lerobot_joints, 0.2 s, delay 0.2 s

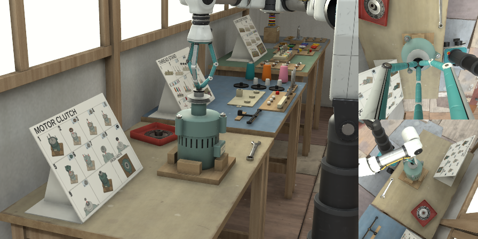R joints 90 53 -86 105 -90 93 87, 479 -195 304, 1 0 -100, -81 58 0, 7, tips 0 -10 198, 10 4 198, -8 6 198. Torso joints 408. Base. Camera 59 1417 696, 28 -91 -29, -96 -29 1
{"j1.pos": 90.1, "j2.pos": 53.2, "j3.pos": -86.1, "j4.pos": 104.5, "j5.pos": -89.9, "j6.pos": 93.0, "j7.pos": 87.0, "grip.pos": 4, "thumb_x.pos": 0.0, "thumb_y.pos": -9.7, "thumb_z.pos": 197.9, "index_x.pos": 9.9, "index_y.pos": 3.8, "index_z.pos": 198.3, "middle_x.pos": -8.2, "middle_y.pos": 5.8, "middle_z.pos": 198.4, "t1.pos": 407.6, "forward.pos": 0.0, "left.pos": 0.0, "turn_left.pos": 0.0}

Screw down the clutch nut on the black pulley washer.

{"j1.pos": 89.3, "j2.pos": 53.2, "j3.pos": -85.5, "j4.pos": 104.3, "j5.pos": -90.2, "j6.pos": 93.3, "j7.pos": 120.7, "grip.pos": 0, "thumb_x.pos": 0.0, "thumb_y.pos": -4.3, "thumb_z.pos": 195.7, "index_x.pos": -0.9, "index_y.pos": -0.4, "index_z.pos": 194.3, "middle_x.pos": 2.0, "middle_y.pos": -1.1, "middle_z.pos": 194.4, "t1.pos": 407.6, "forward.pos": 0.0, "left.pos": -0.1, "turn_left.pos": 0.0}
